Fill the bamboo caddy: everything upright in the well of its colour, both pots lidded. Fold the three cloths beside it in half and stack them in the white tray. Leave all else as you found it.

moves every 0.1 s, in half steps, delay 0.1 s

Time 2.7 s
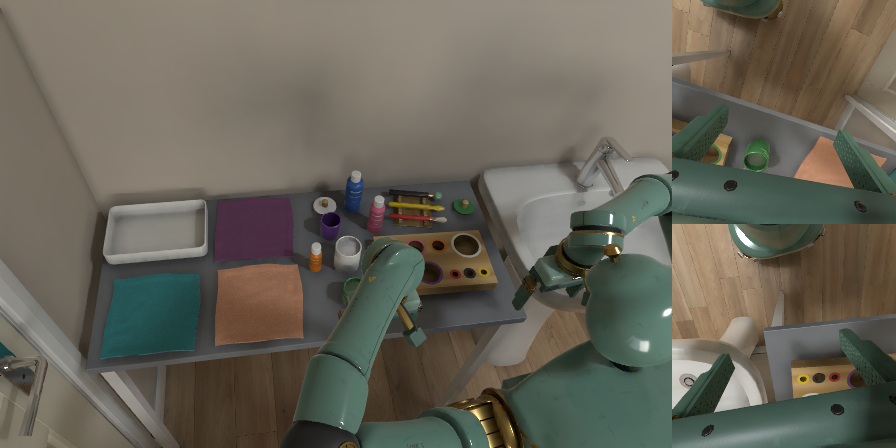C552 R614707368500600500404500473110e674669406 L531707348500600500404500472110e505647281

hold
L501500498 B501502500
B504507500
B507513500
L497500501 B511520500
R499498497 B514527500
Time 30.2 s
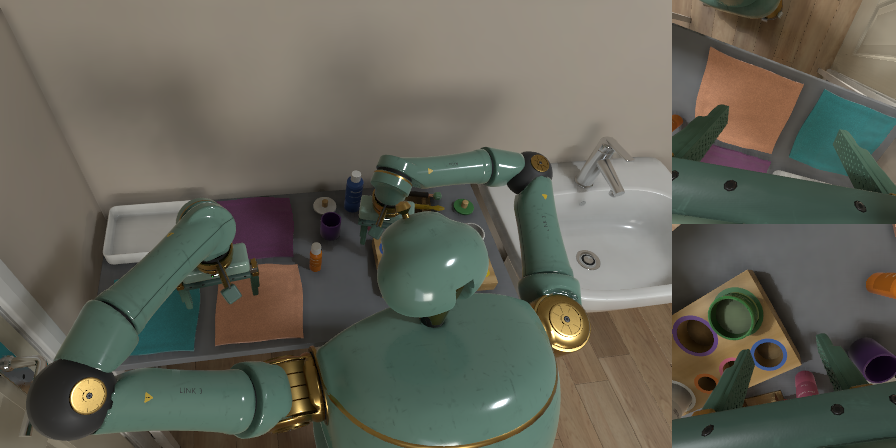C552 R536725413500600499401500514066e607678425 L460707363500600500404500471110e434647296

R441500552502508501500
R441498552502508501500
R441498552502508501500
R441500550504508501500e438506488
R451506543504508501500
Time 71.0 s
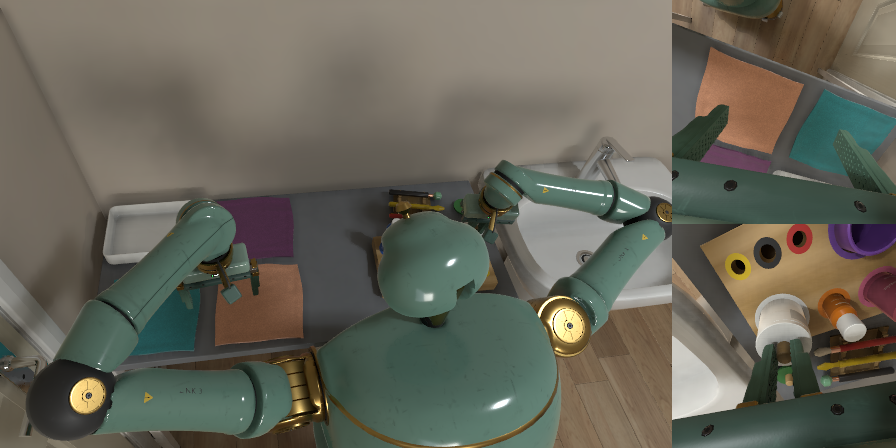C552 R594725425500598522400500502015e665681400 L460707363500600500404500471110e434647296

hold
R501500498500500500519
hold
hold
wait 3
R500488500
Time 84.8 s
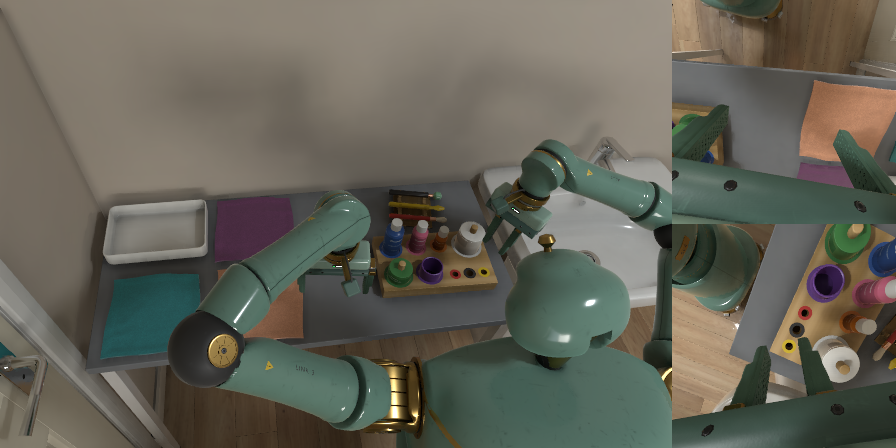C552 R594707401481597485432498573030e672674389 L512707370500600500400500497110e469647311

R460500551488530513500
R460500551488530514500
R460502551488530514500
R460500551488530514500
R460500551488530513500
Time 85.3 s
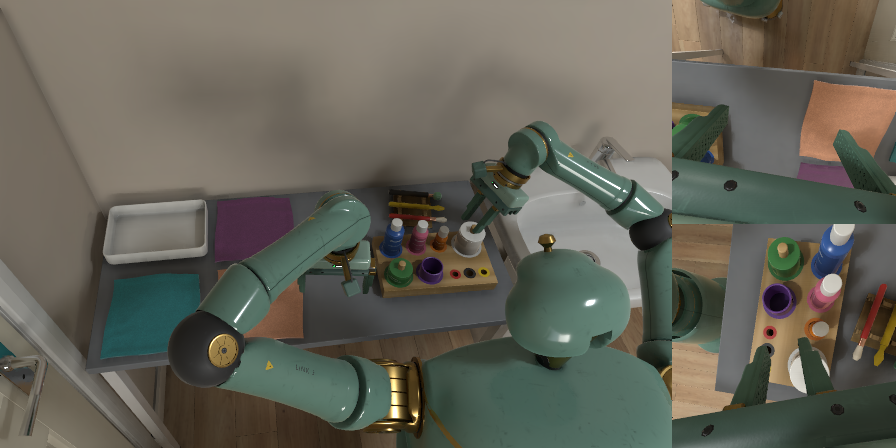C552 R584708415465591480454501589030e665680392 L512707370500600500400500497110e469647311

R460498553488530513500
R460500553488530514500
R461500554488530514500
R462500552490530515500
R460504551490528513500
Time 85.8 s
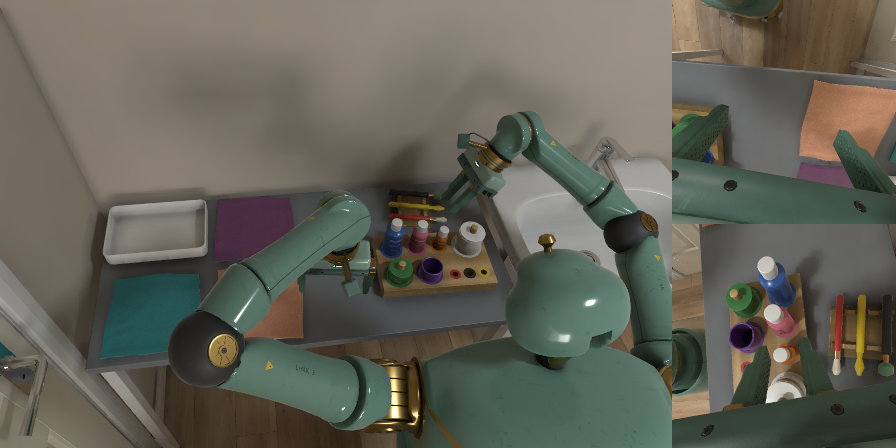C552 R573708429449584481479510597030e655685394 L512707370500600500400500497110e469647312

R463514550488528513500
R464530548491524512500
R468542543494520509500
R471548534495516507500
R476548527495512507500
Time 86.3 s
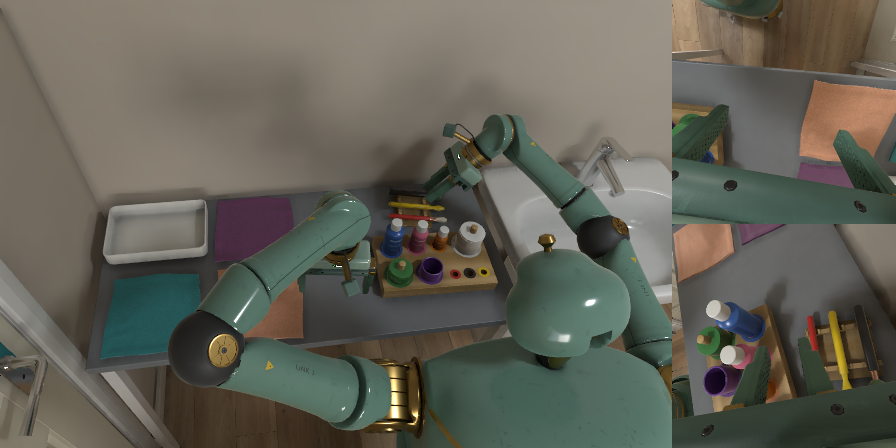C552 R564716442438577485499518598030e644690395 L512707370500600500400500497110e469647312

R484546517498508506500
R491540512499504502496
R495536507
R497538501
R500540500
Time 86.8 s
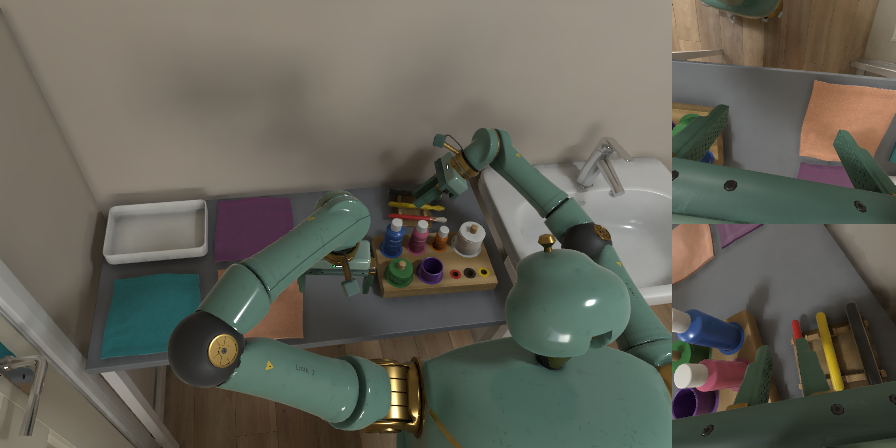C552 R560727445435575487503520598026e638696394 L511707370500600500400500497110e469647311

R500538500502502501497
R501532498
R501524498500500500500
R500512500
hold
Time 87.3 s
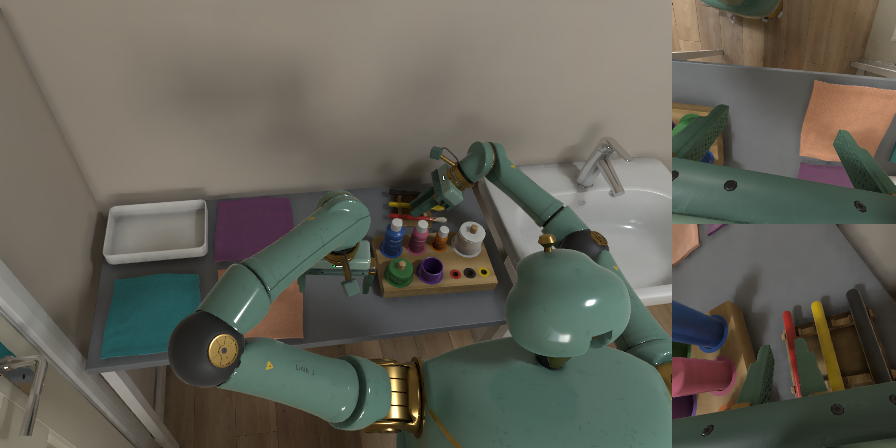C552 R560736446435575487504520598023e640702394 L512707370500600500400500497110e469647312

R501500498
hold
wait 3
R503498499
hold
R503498499
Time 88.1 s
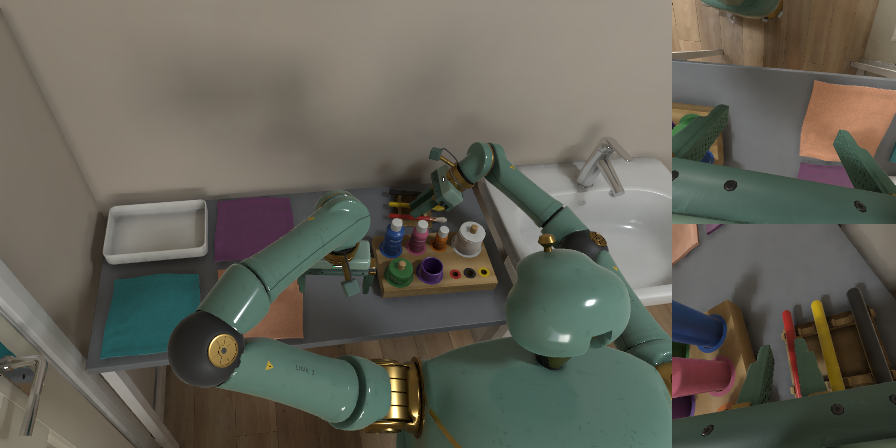C552 R561736446435575487504520598023e639702394 L512707370500600500400500497110e469647312

hold
hold
hold
R502504501
R504510501
R504514501
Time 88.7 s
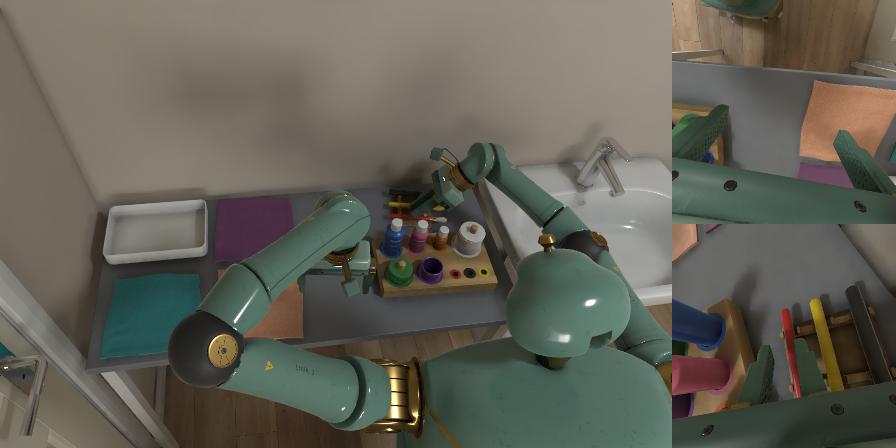C552 R561737446435575487504520598023e640703394 L512707370500600500400500497110e469647312

R504516501
R502516501
R501516498
R499516497
R500514500
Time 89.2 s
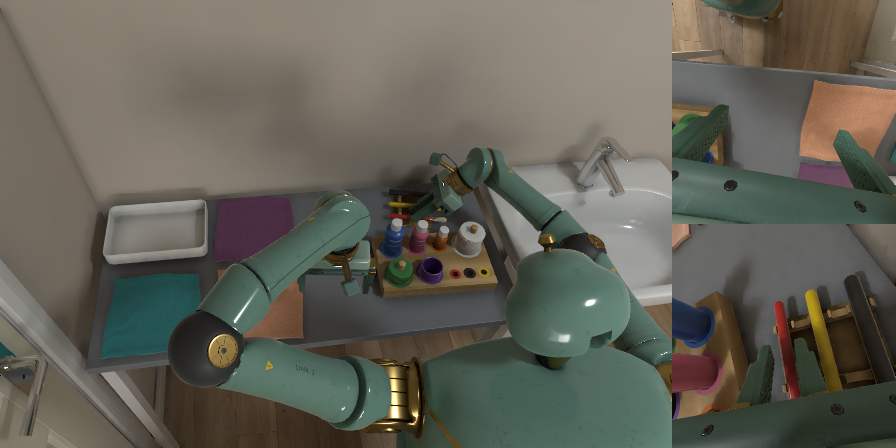C552 R562742446435575487504520598023e640705394 L512707370500600500400500497110e469647312

hold
hold
R501498498
hold
hold
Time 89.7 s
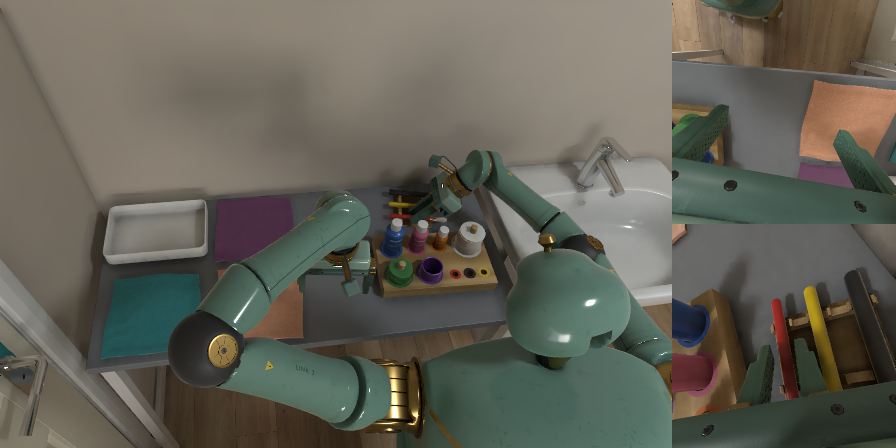C552 R561743446435575487504520598023e639706394 L512707370500600500400500497110e469647312

R501500498500500500494
hold
hold
hold
R500498500500500500492
hold
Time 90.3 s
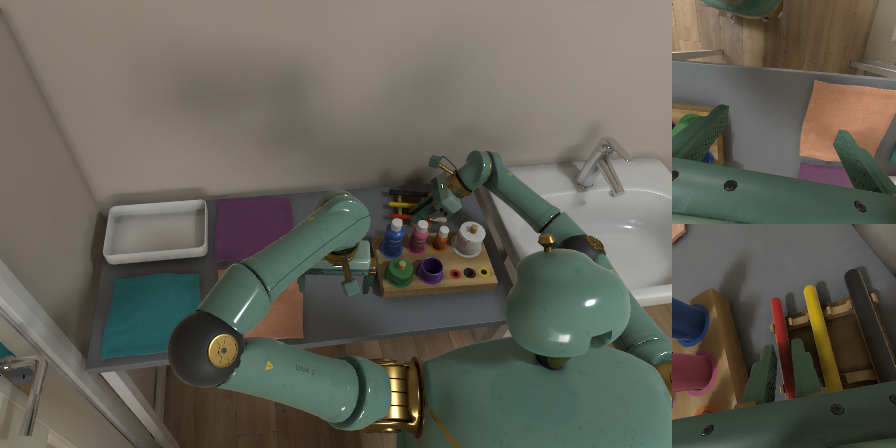C552 R562743446435575487504520598017e640706394 L512707370500600500400500497110e469647312

hold
hold
R501488498500500500497
R501474498
R500460500
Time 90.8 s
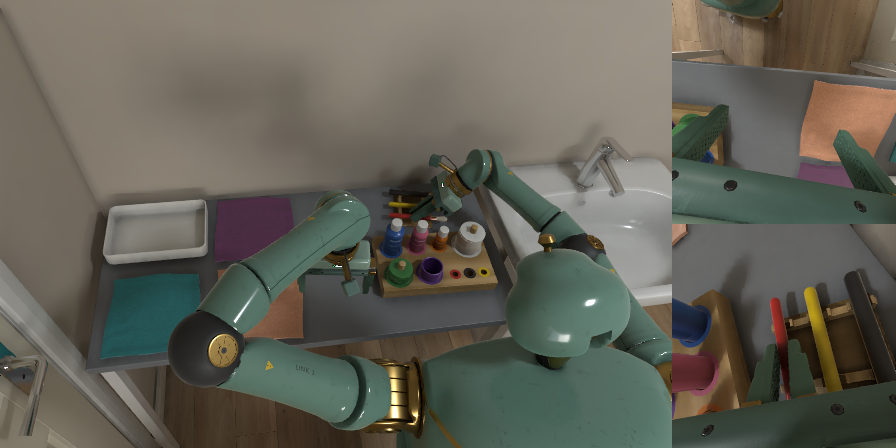C552 R562742446435575487504520598011e640706394 L512707370500600500400500497110e469647312

R498450499
R499436497
R503428499
R508430497504496500500
R513438494510492497500
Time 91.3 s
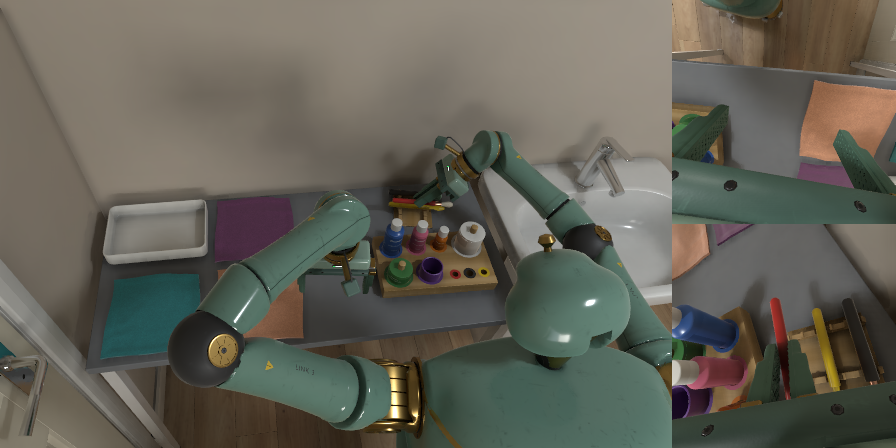C552 R562726446435575487504520598011e639697395 L512707370500600500400500497110e469647312

R523452492517484496500
R530464488521476496500e530486501
R536472486524474494500
R536476484524474494500
R536476484526474495500
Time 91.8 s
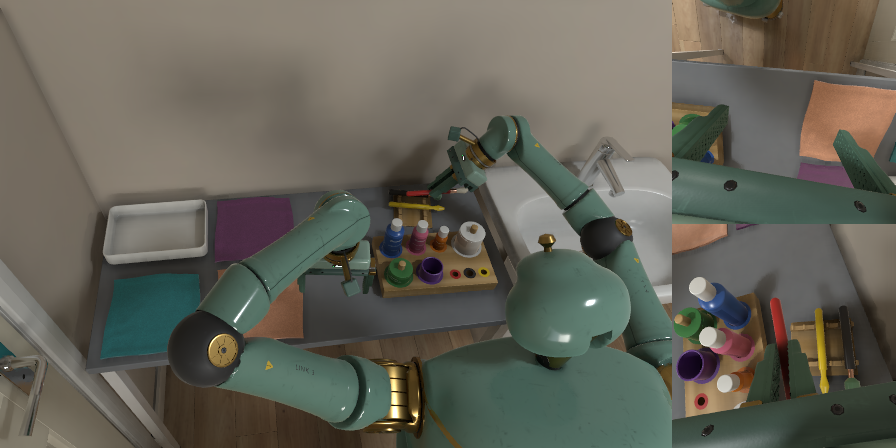C552 R569716444440580490486502599011e646691395 L512707370500600500400500497110e469647312

R536474486526472495500
R536474486525472493500
R534474485525474493500
R536474486526474495500
R538474487526474495500
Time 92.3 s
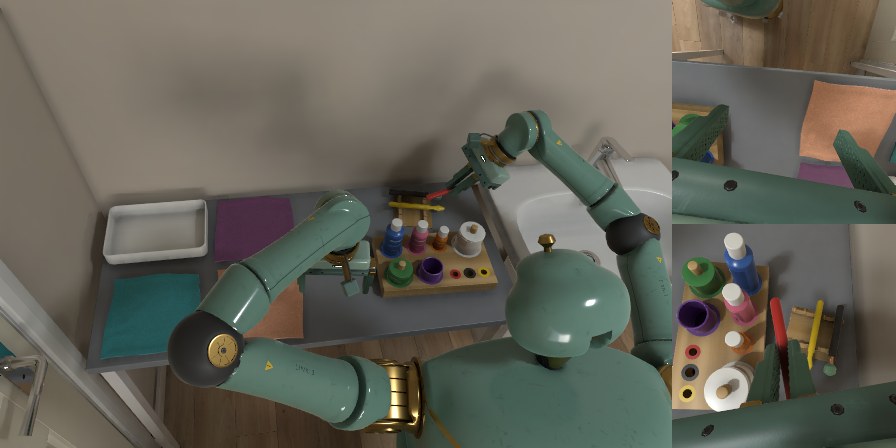C552 R577710440446584496464482592011e657687395 L511707370500600500400500497110e469647312

R536474486525474493500
R536474486525474493500
R536474486524474494500
R536474486526474495500
R534474485526472493500
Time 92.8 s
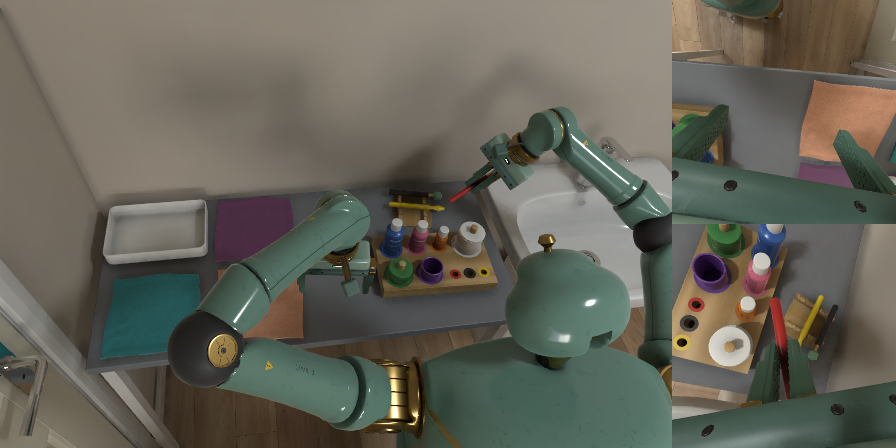C552 R588703437451587505441462571011e668682392 L512707370500600500400500497110e469647312

R530476484525474493500
R522482483524474494500
R514490480524474494500
R504496478526474495500
R495502474526474495500
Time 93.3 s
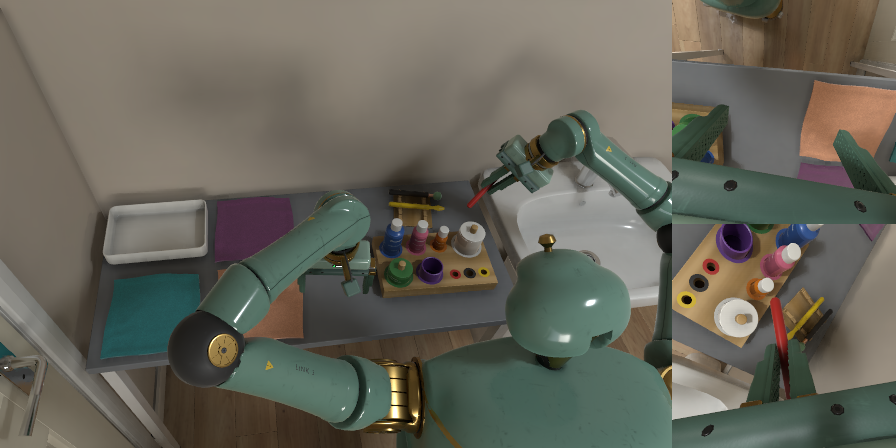C552 R594699433453587514424452544011e676679389 L512707370500600500400500497110e469647312

R491504473524474494500
R491506473525474493500
R492506471526474493500
R492506471526474495500
R490504472526472495500
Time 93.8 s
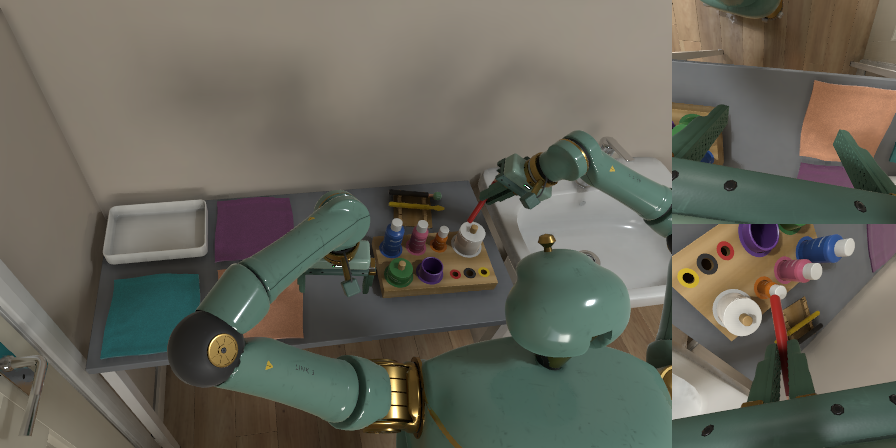C552 R592700426453585524415450512009e681679387 L512707370500600500400500497110e469647312

R490504472526472495500
R492506471524474494500
R492506471524474494496
R490504472526474495500
R490504472526474495497
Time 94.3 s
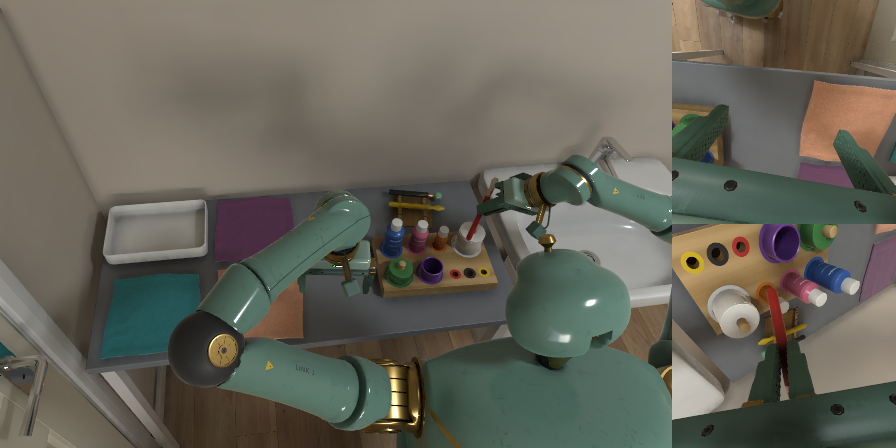C552 R590702419450581532413455479009e684680386 L512707370500600500400500497110e469647312

R490506470526474495508
R490506470526474493500
R490506470526474493500
R490504470526474495500
R490504470524474494500
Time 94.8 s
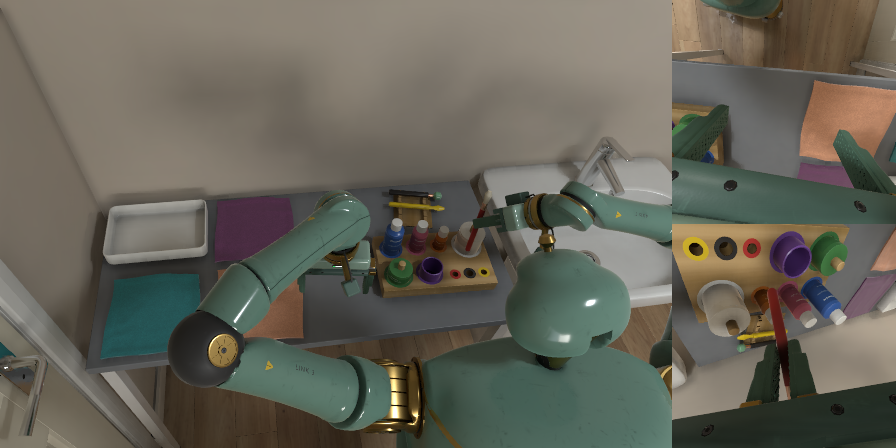C552 R587704411446575539420469449011e687680385 L512707370500600500400500497110e469647312

R490506472524474494500
R489508474526474495500
R490510477523476496500
R490516481521478496500
R490524487519480495500
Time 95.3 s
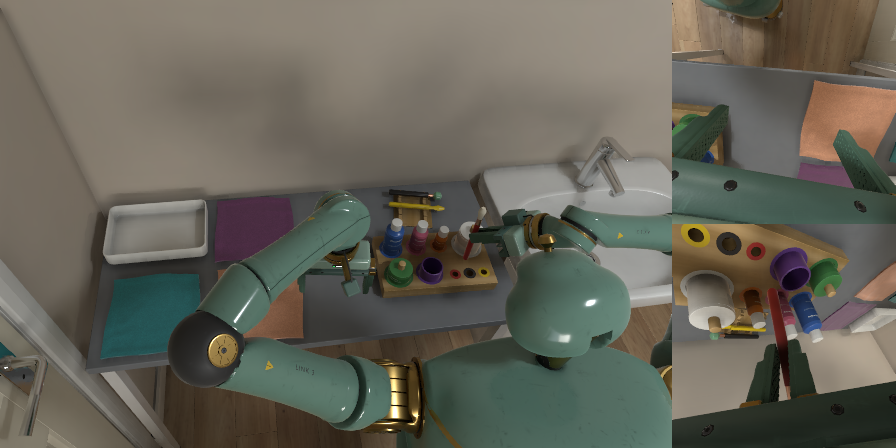C552 R584706405440568542433486427011e689681384 L512707370500600500400500497110e469647312

R490530492519482497500
R491534494516484498500
R493532495512488498500
R495526496507492499500
R497524497
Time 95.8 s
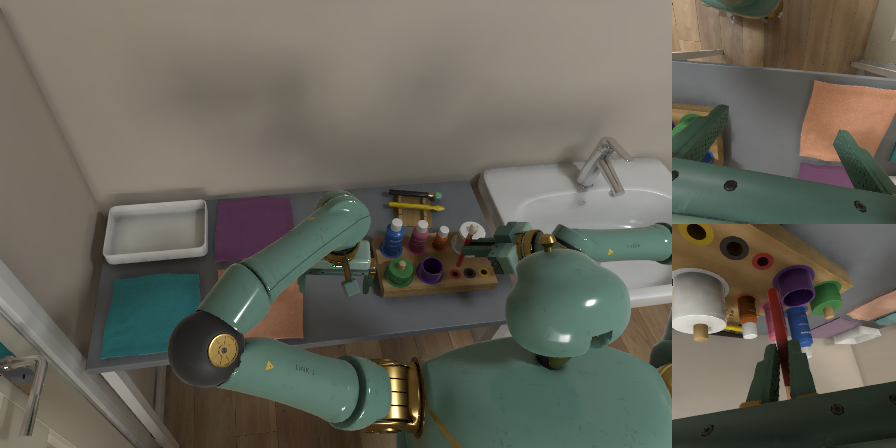C552 R582714403436564542444499417011e689686384 L512707370500600500400500497110e469647312

R499524497
R501526498
R501526498
R500524500
R500520500
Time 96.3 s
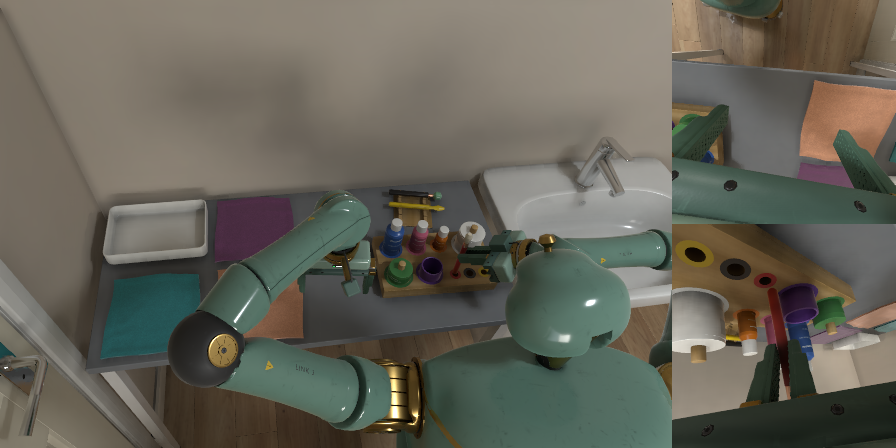C552 R582721403436564542445500417011e690691385 L512707370500600500400500497110e469647312

R501512498
hold
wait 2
R500498500
R502496501
R504496500501500503500
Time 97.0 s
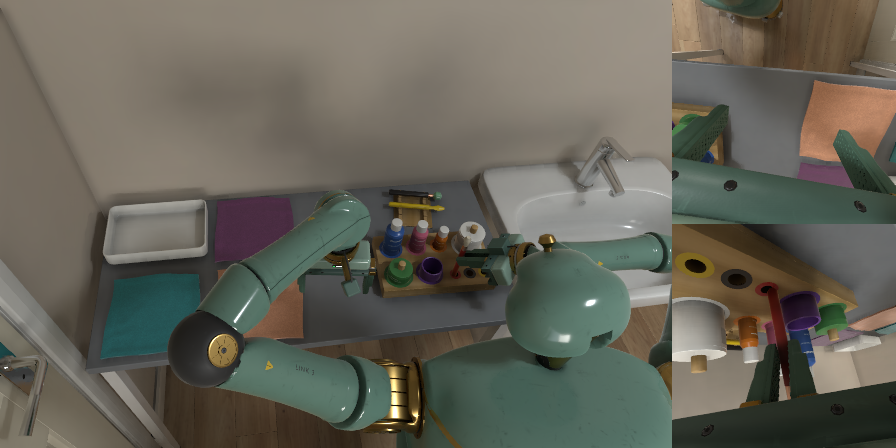C552 R582724403436564542445500417011e690692385 L512707370500600500400500497110e469647312

R508496501500500504500
R508498501500500504500
R506498502
R504498501501500503500
hold
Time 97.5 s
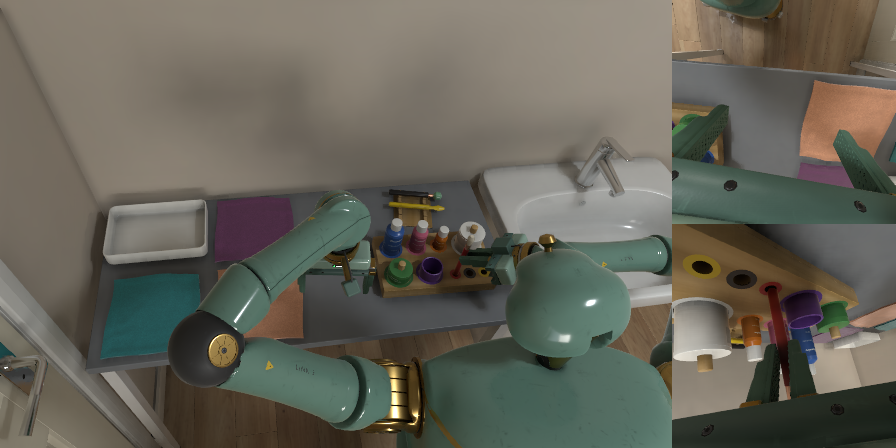C552 R583723404434562542445499417011e692694384 L512707370500600500400500497110e469647312

hold
hold
R499506497
R499512497
R501514498
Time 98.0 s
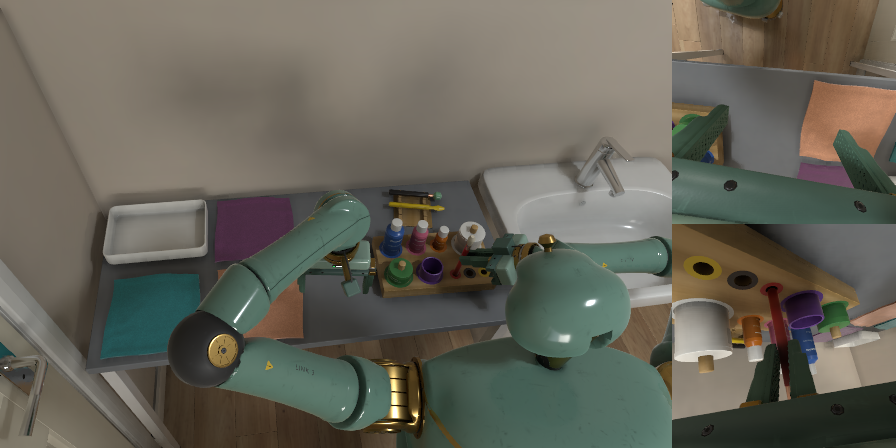C552 R583724404434561543445499417011e693694383 L512707370500600500400500497110e469647312

R501514498
R501514498
R500514500
R500512500
R501512498
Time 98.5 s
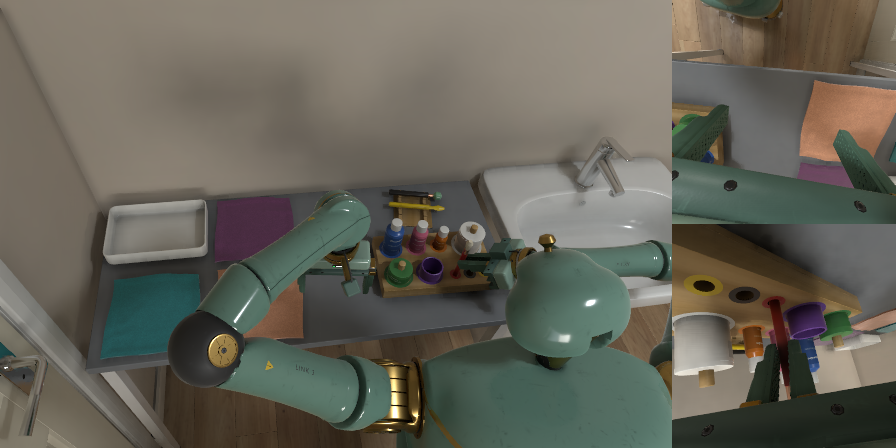C552 R583728404434561543445499417011e693697383 L512707370500600500400500497110e469647312

hold
hold
hold
R500498500500500500514
hold
hold
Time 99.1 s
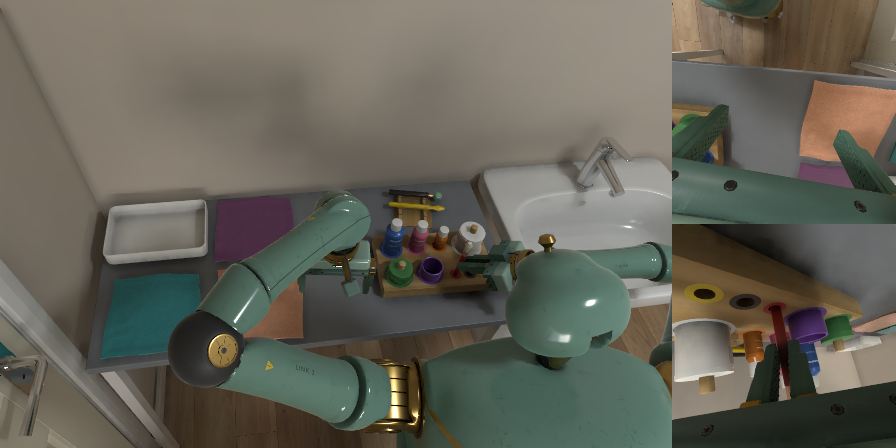C552 R584729404434562543445498417020e693698383 L512707370500600500400500497110e469647312

hold
hold
hold
hold
hold
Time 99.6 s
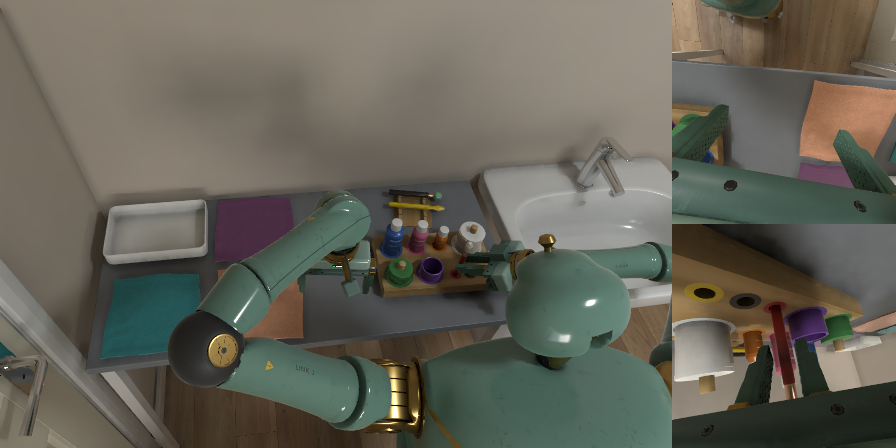C552 R584729404434562543445498417025e693698383 L512707370500600500400500497110e469647312

hold
R507494494
R515486489
R523478486
R526474483
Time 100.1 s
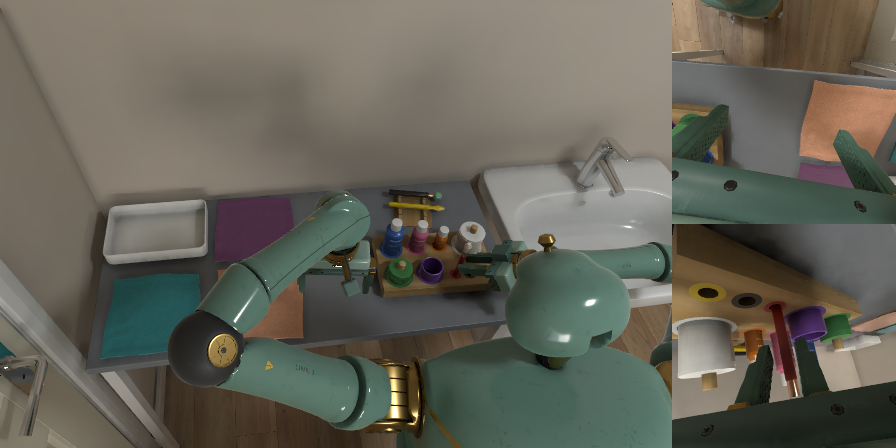C552 R585728403434561543445499417025e694697382 L512707370500600500400500497110e469647312

R527470485
R529470488
R528468494495506502500
R528464505487512506500
R531454519482516508500
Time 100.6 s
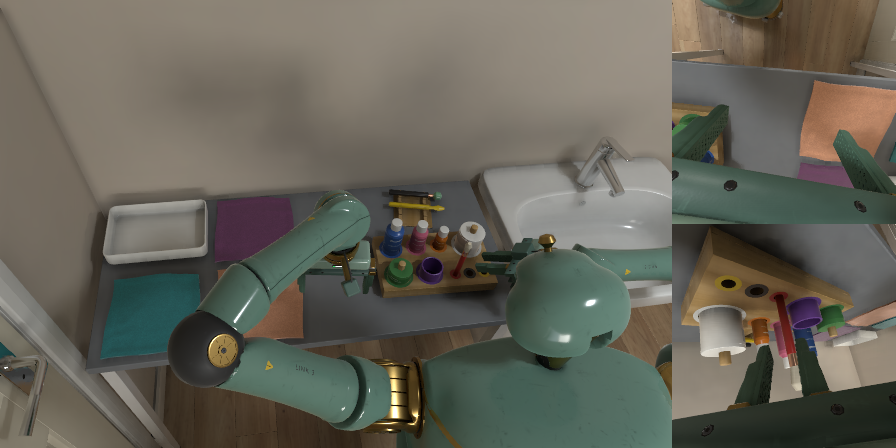C552 R593720400434562543443497418025e701693377 L512707370500600500400500497110e469647312

R534448529477520508500
R534448533475524509500
R533450537474524511500
R525460536474524511500
R514470536476524512500
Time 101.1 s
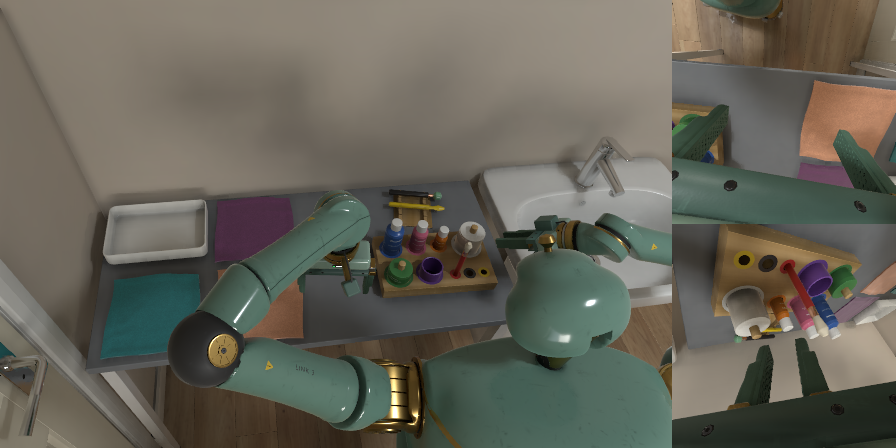C552 R601707407437565542430475432025e706688372 L512707370500600500400500497110e469647312

R501484535476524512500
R496494533474524511500
R492500531474524511500
R491500533475524509500
R491500533475524509500
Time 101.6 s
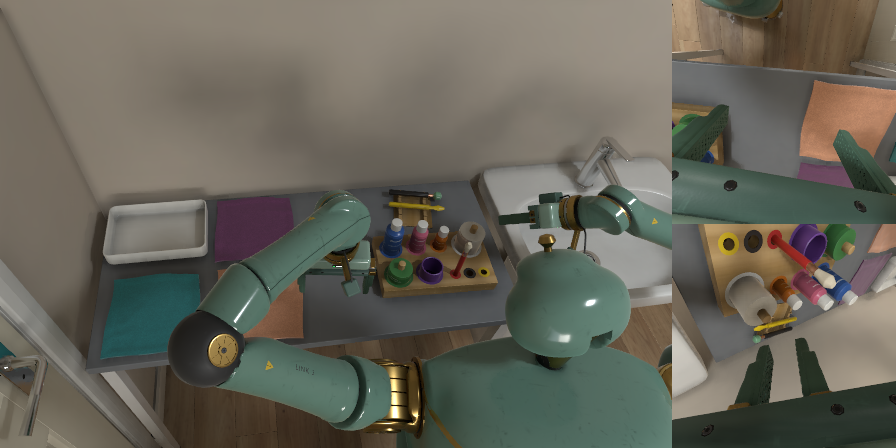C552 R602703416438568539422454458025e703687375 L512707370500600500400500497110e469647312

R492498531476524512500
R492498531476526512500
R492498531476526512500
R491498533476524512500
R491498533474524511500
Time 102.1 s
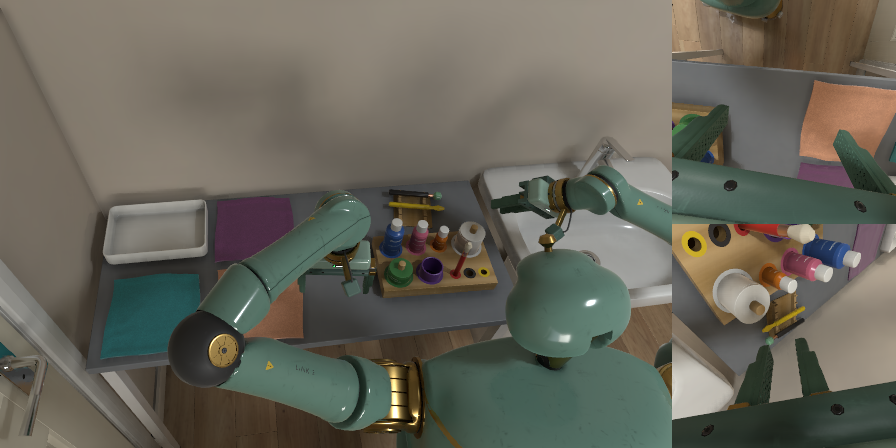C552 R600703425440571537421439489025e697687380 L512707370500600500400500497110e469647312

R492498531475524509500
R492498531477524510500
R492498531476524512500
R491498533476524512500
R487502532476524512500
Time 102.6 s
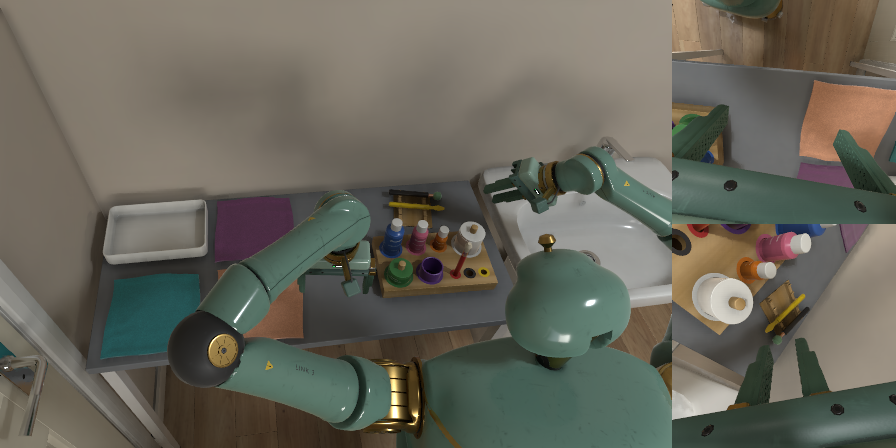C552 R597703434440573532429433521025e691688384 L512707370500600500400500497110e469647312

R481506531476524512500
R475512531474524511500
R468518530474524511500
R465522529477524510500
R464524531477526510500
